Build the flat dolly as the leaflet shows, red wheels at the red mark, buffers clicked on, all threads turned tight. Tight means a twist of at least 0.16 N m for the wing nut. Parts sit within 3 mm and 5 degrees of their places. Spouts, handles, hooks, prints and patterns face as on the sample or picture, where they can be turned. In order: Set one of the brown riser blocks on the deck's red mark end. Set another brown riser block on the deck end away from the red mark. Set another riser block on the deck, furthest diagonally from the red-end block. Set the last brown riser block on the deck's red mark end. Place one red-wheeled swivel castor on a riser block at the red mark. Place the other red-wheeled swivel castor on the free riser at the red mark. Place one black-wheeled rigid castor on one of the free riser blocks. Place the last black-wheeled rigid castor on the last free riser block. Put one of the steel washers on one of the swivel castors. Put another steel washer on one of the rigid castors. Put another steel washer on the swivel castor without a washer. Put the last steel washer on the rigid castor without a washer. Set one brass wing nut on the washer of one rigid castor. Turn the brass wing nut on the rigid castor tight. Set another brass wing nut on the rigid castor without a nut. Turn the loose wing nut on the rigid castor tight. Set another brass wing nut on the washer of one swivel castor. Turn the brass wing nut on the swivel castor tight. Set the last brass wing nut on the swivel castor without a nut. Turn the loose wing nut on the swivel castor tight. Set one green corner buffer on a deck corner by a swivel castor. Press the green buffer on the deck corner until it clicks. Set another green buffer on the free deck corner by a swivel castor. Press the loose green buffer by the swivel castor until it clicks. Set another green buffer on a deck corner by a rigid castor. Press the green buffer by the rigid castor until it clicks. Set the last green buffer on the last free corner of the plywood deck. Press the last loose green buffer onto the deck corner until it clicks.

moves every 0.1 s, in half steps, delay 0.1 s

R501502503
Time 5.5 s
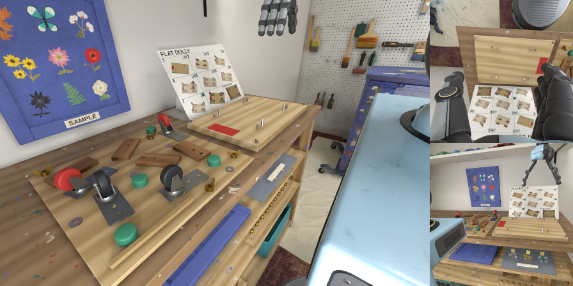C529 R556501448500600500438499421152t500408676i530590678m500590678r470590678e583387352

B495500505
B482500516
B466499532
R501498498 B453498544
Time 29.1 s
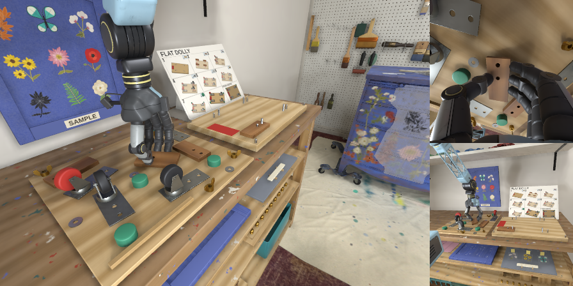C529 R456571367500600500516500599031t500471674i530524677m500525677r470526677e517418319

R552446544498488499500
R574450559498482499500t500521493i500490497m500490498r500491498
R590462570498478499500
R603480579498474499500
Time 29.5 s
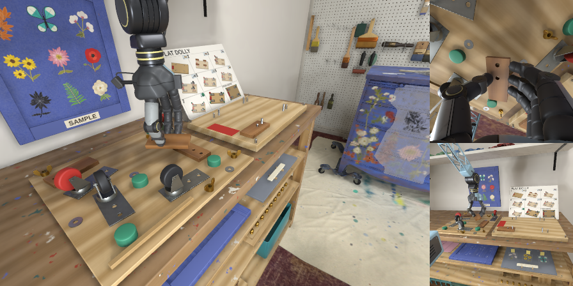C529 R465560374500600500507500600031t500470675i530523677m500524677r470525677e526410321

R605494583498474499500
R607500584498474499500
R608502583498474499500
R606504582498474499500
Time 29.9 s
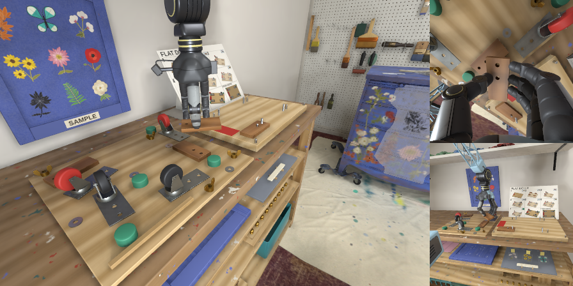C529 R487556390500600499489500599030t500470675i530523677m500524678r470525677e538406332

R606504582498474499500
R606504582498474499500
R606502582498474499500
R605502583500474500500
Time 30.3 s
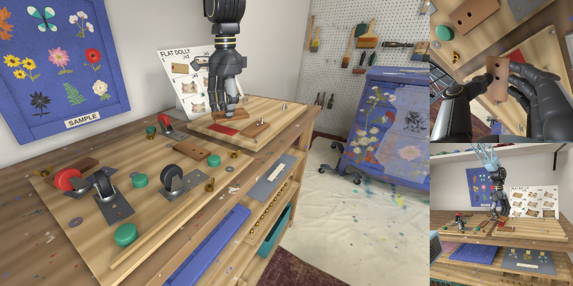C529 R509557407500600498470502595030t500470675i530523677m500524678r470525677e550406344

R605504583500472500500
R605504583500472497500
R607504585500474497500
R605502583498474499500
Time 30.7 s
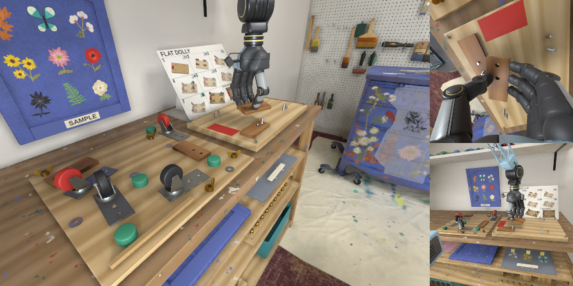C529 R531557424500600498452502587030t500470675i530523677m500524678r470525677e561408356

R606502582500474500500
R605502583500474500500
R602502581501474498500
R594504575500478497500t500522492
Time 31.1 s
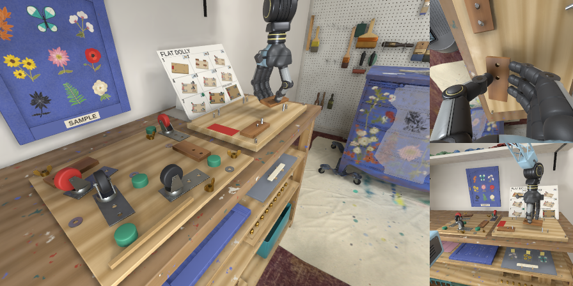C529 R556556443500600497434502575030t500470675i530523677m500524678r470525677e577413369

R578508562500480497500
R557514547500486500500
R539518532500490500500
R519516518
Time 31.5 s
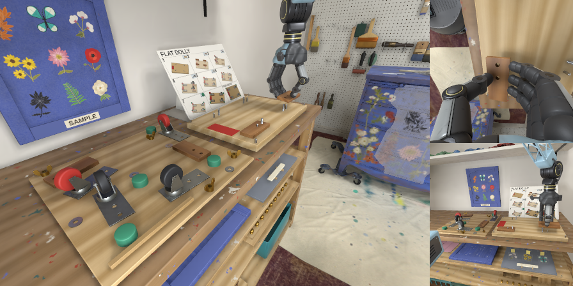C529 R570558453501600497425503567030t500471675i530523677m500524678r470525677e583418374

R505510511
hold
hold
hold
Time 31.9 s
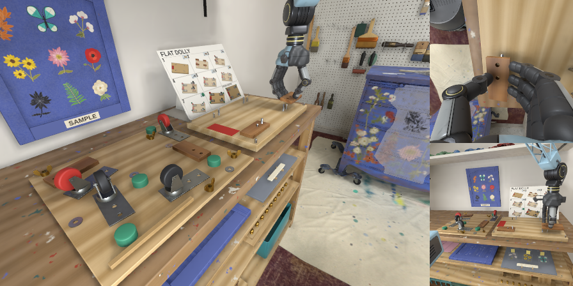C529 R572560455501600497424503565030t500471675i530523677m500524678r470525677e584419377

hold
hold
hold
R499502504
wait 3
R497504505498500499500
R495506504496500495500
R492506504495500494500
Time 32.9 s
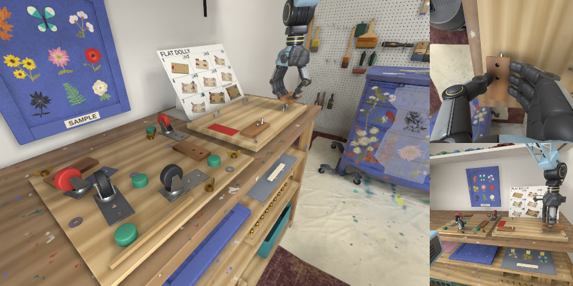C529 R572560455501600496424503565030t500471675i530523677m500524678r470525677e584420377

R490506503496500492500
R492506504497500493500
R492506504496500495500
R493504503495500494500
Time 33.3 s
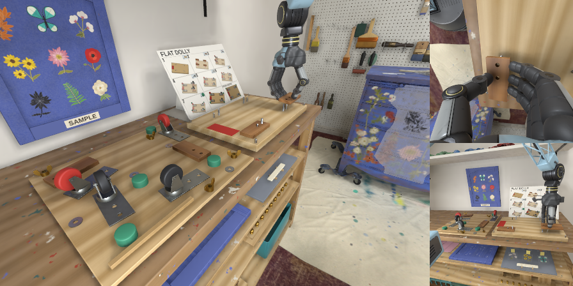C529 R570560455506600494424509565030t500471675i530523677m500524678r470525677e580422378

R492504504495500494500
R490506503496500492500
R492508504496500492500
R495508504
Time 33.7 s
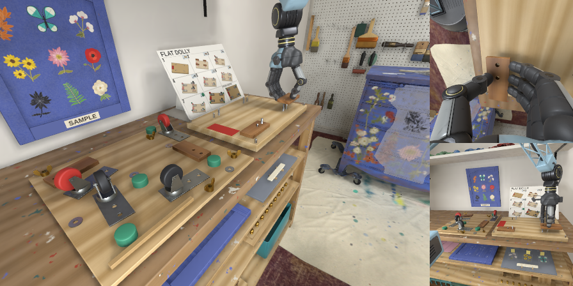C529 R569561455510599490425514565030t500471675i530523677m500524678r470525677e577424379

R499508504
R502506504
R499508504
R498510503t500523491i500491498
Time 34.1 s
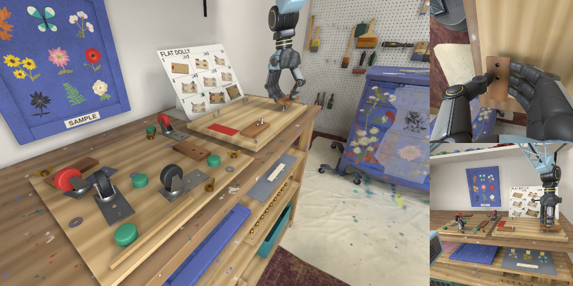C529 R569562455512599489425516564030t500471675i530523677m500524678r470525677e575425379

R499514504
R502502501
R500498503t500521493i500489497m500489497r500490497
hold
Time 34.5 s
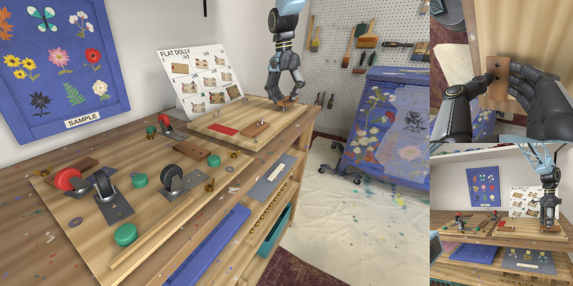C529 R569563455512599489425516564030t500471675i530524678m500525678r470526677e575426380

hold
hold
hold
R499502504
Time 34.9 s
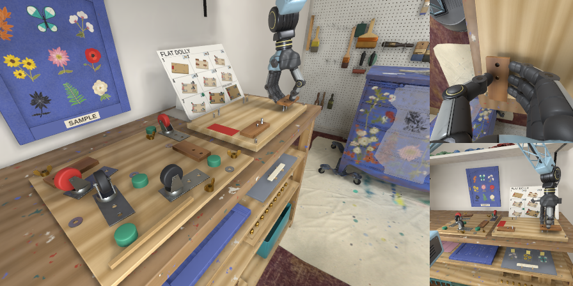C529 R569563455512599489425516564030t500470675i530523678m500524678r470525677e575425379

R498504506497500500500
R497504508493500500500
R500506507
R499512504
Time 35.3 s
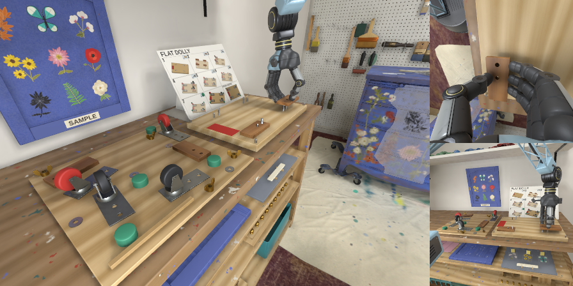C529 R568563455512598487425518564030t500470675i530523677m500524678r470525677e575427380

R499514504
R499516504
R499514504
R499514504
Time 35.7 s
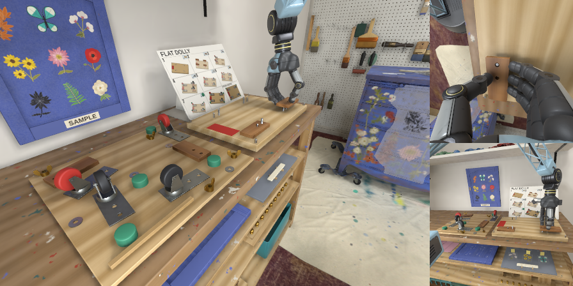C529 R568565455512598486425518564030t500470676i530523677m500524678r470525677e575428382

R500502503
hold
hold
hold
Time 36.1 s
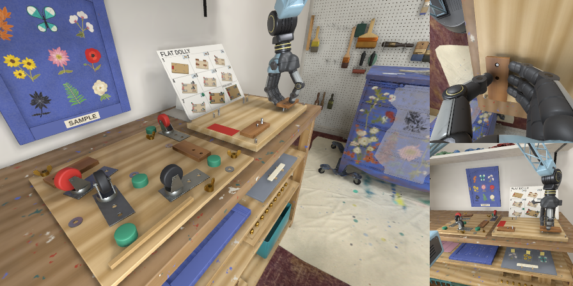C529 R569565455512598486425518564030t500470676i530523677m500524678r470525677e575428382

hold
hold
R499502504
R498504506498500499500
R497504505497500498500
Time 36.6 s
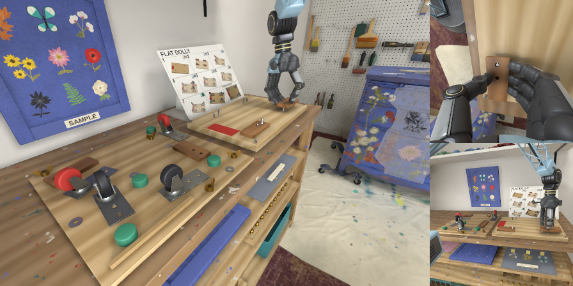C529 R569565455512598486425518564030t500470676i530523677m500524678r470525677e575428382

R497502505498500496500
R497502505498500496500
R498508506
R499514504
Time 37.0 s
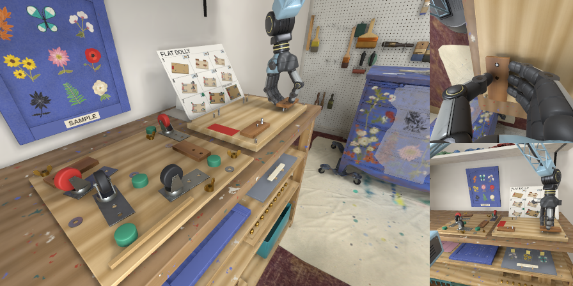C529 R568565455515598485426521563030t500470676i530522677m500523677r470525677e574430382

R503504502
R500500503
R499496504
hold
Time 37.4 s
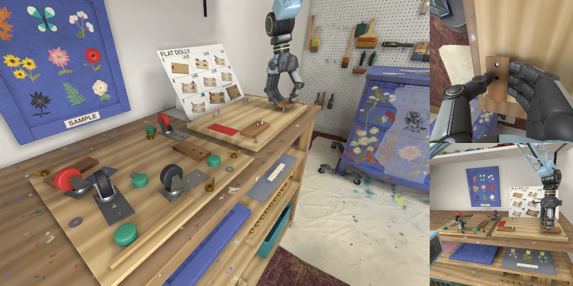C529 R568565455515598485426521563030t500470676i530522677m500523677r470524677e574430383

hold
hold
hold
R498506503
R498510503
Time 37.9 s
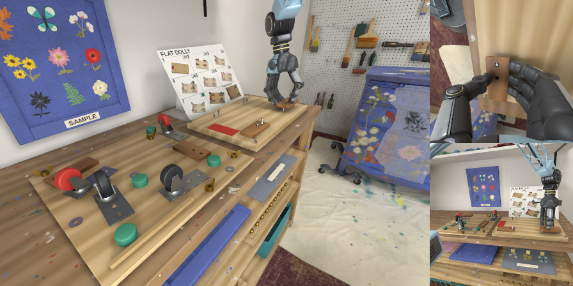C529 R568565455515598485426521563030t500470676i530522677m500523677r470524677e574430383

R499512504
R499514504
R499514504
R499512504
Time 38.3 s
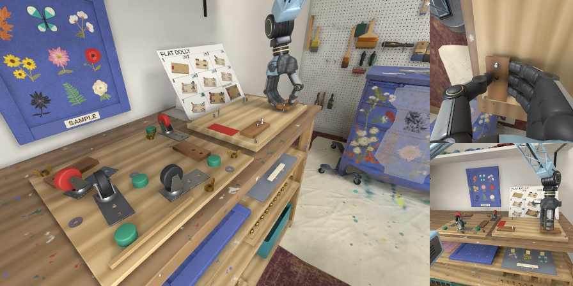C529 R568567455515598485426521563030t500470676i530522677m500523677r470524677e573431383

R499512504
R499512504
R499510504
hold
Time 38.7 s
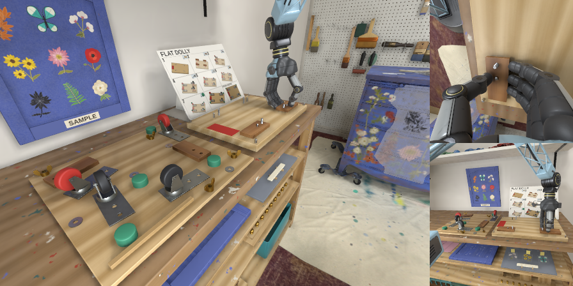C529 R568569455515598485426521563030t500470676i530522677m500523677r470524677e573432384

R499504504
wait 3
Rt500515495i500494498m500494498r500495499
Rt500503499i500498500m500499500r500499500
Rt500499500i500501500m500501500r500501500
hold
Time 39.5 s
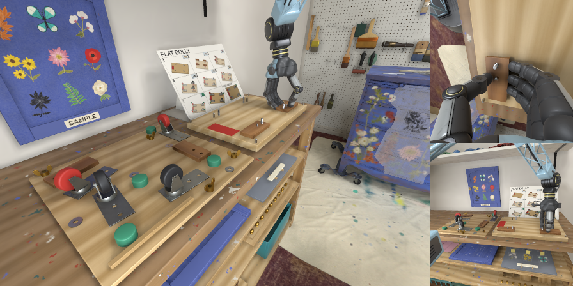C529 R568569455515598485426521563031t500469676i530523678m500523677r470524677e573432384

Rt500499500i500501500m500501500r500502500
Rt500499500i500501500m500502500r500502500
Rt500496500i500504500m500505500r500505500
Rt500492500i500511500m500513500r500511501
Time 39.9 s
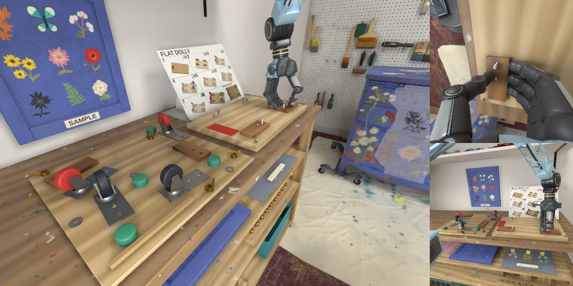C529 R568569455515598485426521563033t500468676i530524678m500524677r470525677e573432384

Rt500489500i500514500m500518500r500517501
Ri500516500m500521500r500519501
Ri500514501m500518501r500519501
Rt500498500i500511501m500515501r500516501
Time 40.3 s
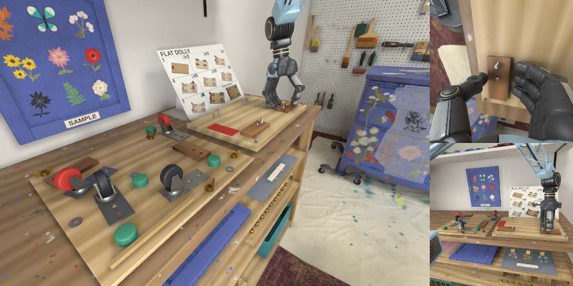C529 R568569455515598485426521564057t500459676i530537677m500539677r470537677e573432384

Ri500509501r500513501
R497506505r500511502
R495500504m500507502r500509502
R493484500498498499500m500505502r500507502
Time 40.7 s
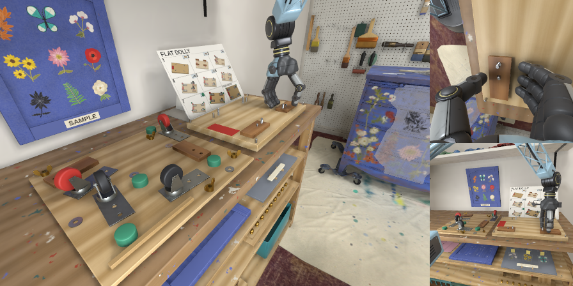C529 R569568455514598485426520564066t500458676i530544678m500547677r470545677e573431384

R486468492498492499500i500498500m500501501r500504501
R472450478500484500500i500495500m500493500r500495500
R454446461500476503500i500494500m500491499r500491499
R435450440502466504500m500492499
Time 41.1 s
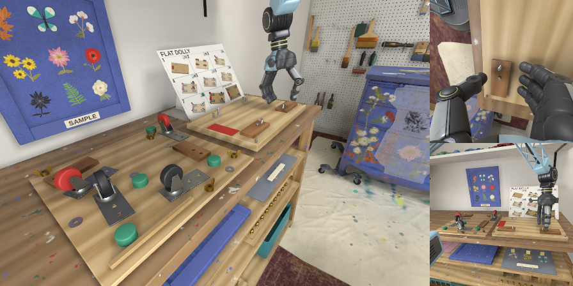C529 R563559450515598487419520556064t500458676i530543678m500545678r470546679e572423377

R421462425502458504500m500495500r500495500
R407478413504452505500r500497500
R404490411503450507500
R402498410500448507500r500499500
